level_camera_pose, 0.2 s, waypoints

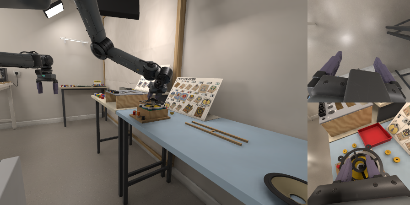R -2 121 876, -28 64 72, 93 0 37, 40. L -713 130 946, 0 100 0, 100 0 -1, 94. Camera 1055, 1 18 98, 100 -4 0
R500530469472564572593500537040 L322532487500600500600500499094

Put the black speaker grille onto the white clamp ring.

R500531469473564572594500535030
